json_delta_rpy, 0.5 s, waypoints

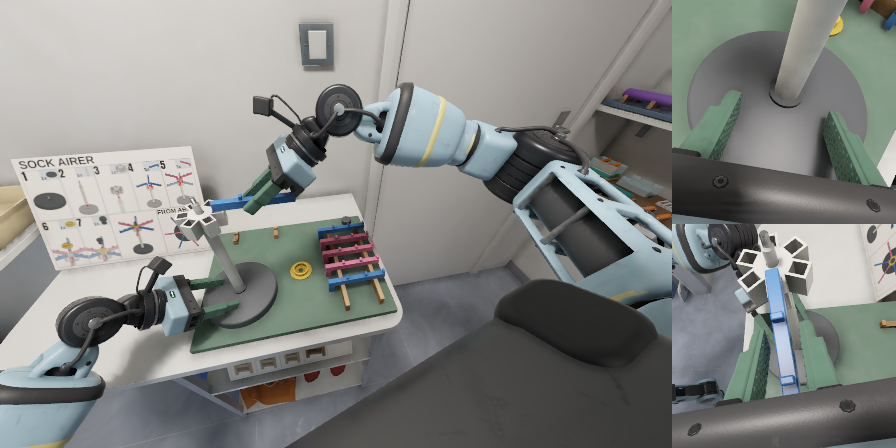R 528 -39 286, 8 78 -62, 99 -11 0, 26. L 529 77 60, 24 -78 -58, -96 -29 0, 70. Base. Head -26 43. Camera 176 -36 526, 66 -32 -68, -43 -90 0

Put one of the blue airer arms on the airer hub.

{"right": {"position": {"x": 18.4, "y": -3.8, "z": 0.6}, "rotation": {"roll": -0.3, "pitch": 0.1, "yaw": 2.6}, "grip": 0.65}, "left": {"position": {"x": 0.0, "y": 0.1, "z": 0.0}}, "base": {"forward": -0.1, "left": -0.2, "turn_left": 0.0}}
